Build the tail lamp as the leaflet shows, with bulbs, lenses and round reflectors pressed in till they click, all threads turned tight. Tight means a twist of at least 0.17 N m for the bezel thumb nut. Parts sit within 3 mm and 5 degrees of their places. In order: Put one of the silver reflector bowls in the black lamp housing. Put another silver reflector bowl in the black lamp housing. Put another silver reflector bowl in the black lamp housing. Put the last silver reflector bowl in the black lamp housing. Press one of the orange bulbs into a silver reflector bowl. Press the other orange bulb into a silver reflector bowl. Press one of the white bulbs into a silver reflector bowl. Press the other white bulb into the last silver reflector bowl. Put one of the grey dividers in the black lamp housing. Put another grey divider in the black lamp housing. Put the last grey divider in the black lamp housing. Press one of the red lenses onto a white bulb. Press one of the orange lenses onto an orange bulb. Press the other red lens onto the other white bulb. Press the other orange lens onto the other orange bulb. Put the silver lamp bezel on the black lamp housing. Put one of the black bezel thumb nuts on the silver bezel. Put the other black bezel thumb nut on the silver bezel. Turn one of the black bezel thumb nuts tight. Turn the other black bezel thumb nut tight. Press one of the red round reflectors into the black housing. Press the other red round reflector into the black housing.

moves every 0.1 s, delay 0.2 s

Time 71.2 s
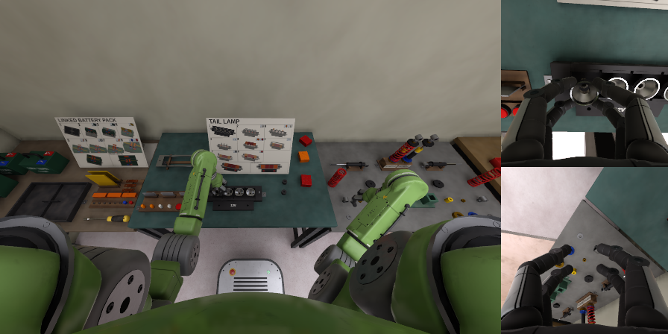C557 R617672315511599511437499578038t518473647i518527647m482527647r482473647e559638257 L457691343501600501600499502022t518519646i518481646m482480646r482520646e451626265 E500557

Li501513496m501514495r501487496
Li501513495m501514495r501487495
Li501513495m501514495r501487495
L499500499i501513495m501514495r501487495
Li501512496m501514495r501487496
Li501512496m501514495r501487496
Li501513496m501514495r501487496
Li501512496m501514495r501487495
Li501512496m501514495r501487495
Li501513495m501514495r501487495
L499501499i501513496m501514495r501487496
L499503499i501513496m501514495r501487496
L500504499i501513496m501514495r501487496
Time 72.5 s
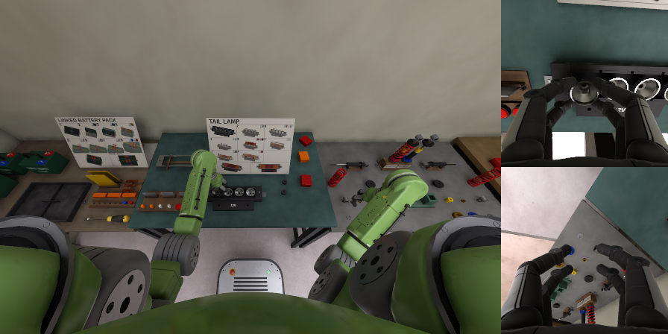C557 R617672315511599511437499578038t518473647i518527647m482527647r482473647e559638257 L457691343501600501600499502022t518519646i518481646m482480646r482519645e451626265 E500557

L500505499i501513495m501514495r501487495
L499505499i501513495m501514495r501487495
L499505499i501513495m501514495r501487495
L500505499i501512496m501514495r501487496
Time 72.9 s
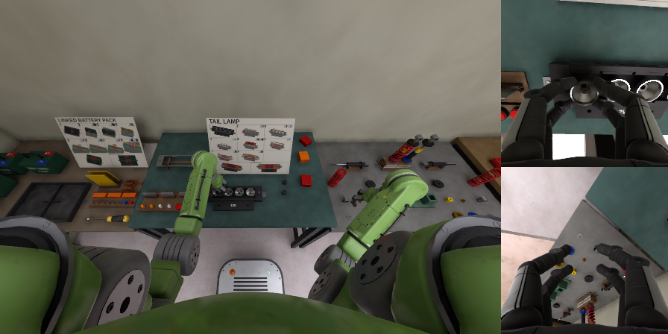C557 R617672315511599511437499578038t518473647i518527647m482527647r482473647e559638257 L457693343501600501600499501022t518519646i518481646m482480646r482520646e451626265 E500557

L500505499i501512496m501514495r501487496
L499504499i501513496m501514495r501487496
L499504499i501512496m501514495r501487496
Li501512496m501514495r501487495
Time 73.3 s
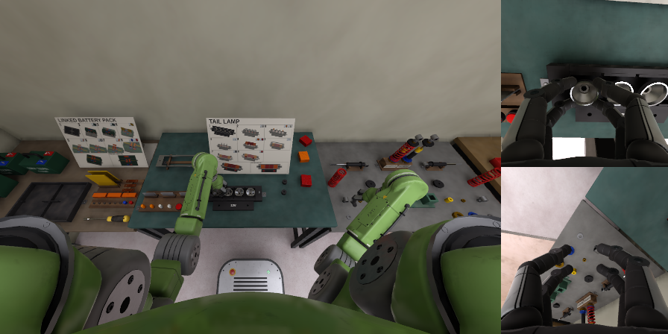C557 R617672315511599511437499578038t518473647i518527647m482527647r482473647e559638257 L457695343501600501600499502022t518519646i518481646m482480646r482519646e451627266 E500557

L500503498i501512496m501513495r501487495
L499500499i501513496m501513496r501487496
Li501513496m501513496r501487496
Li501513496m501513496r501487496
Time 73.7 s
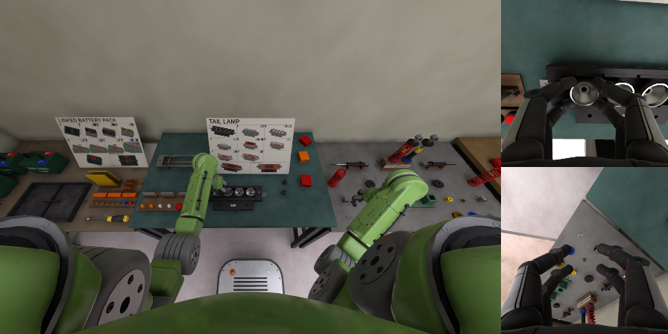C557 R617673315511599511437499578038t518473647i518527647m482527647r482473647e559638258 L457696343501600501600499502022t518519646i518481645m482480645r482519645e451627266 E500557

Li501512496m501514495r501487496
Li501513496m501514495r501487496
Li501513496m501514495r501487496
L500500498t500495499i501507498m501508498r501493498
Lt500499500i500501500m500501500r500499500
L500499499t500501500i500499500m500499500r500501500
L499499499t500501500i500499500m500499500r500501500
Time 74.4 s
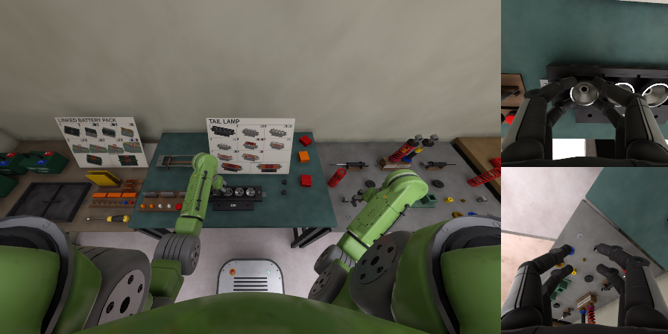C557 R617672315511599511437499578038t518473647i518527647m482527647r482473647e559638258 L457696343501600501600499502022t518519646i518481646m482480645r482520646e451627266 E500557

L499498499t500502500i500498500m500498500r500502500
L499495499t500503500i500498500m500498500r500502500
L499489499500501500500t500504500i500497500m500497500r500503500
L499480499500503500500
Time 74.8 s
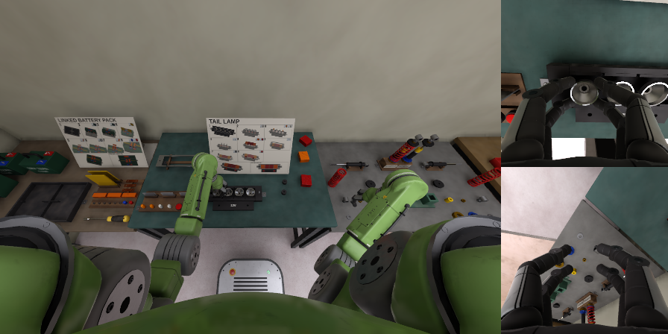C557 R617672315511599511437499578038t518473647i518527647m482527647r482473647e559638257 L457695343501600501600499502027t519521646i518478646m482478646r482522646e451627265 E500557

L490474497500508500500i500497500m500498500r500502500
L471476493500516500500t500501500m500498500r500502500
L455483490500523500500t500501500i500498500
L445491488500527500500r500502500
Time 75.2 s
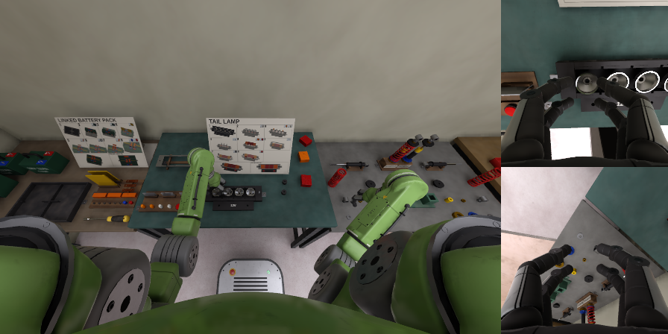C557 R617673315511599511437499578038t518473647i518527647m482527647r482473647e559638257 L455688342501600501600499495034t519525646i518476646m482475646r482525646e450625265 E500557

L440496488500529501500t500501500m500499500
L438498487499530501500
L438497487499530501500
Re500499500 L439497487500530501500e486507506
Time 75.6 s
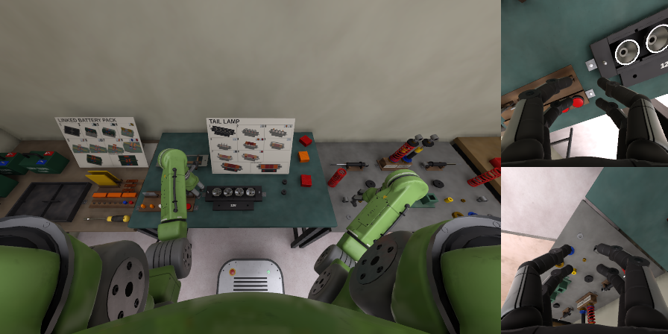C557 R617672315511599511437499578038t518473647i518527647m482527647r482473647e560638258 L430683337502600501588499453037t519526646i518474646m482474646r482527646e446625262 E500557

L439497487500530501500
L438497487500530501500
L438497487500530502500
L439497487500530502500
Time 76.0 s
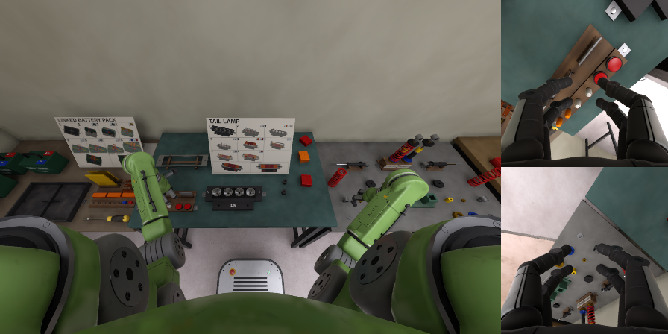C557 R617672315511599511437499578038t518473647i518527647m482527647r482473647e559638257 L403681332502600500558499419037t519527646i518474646m482473646r482527646e440627264 E500557

L442498488500528501500
L449499489500525501500
L460502491500520501500
L472507494500513501500
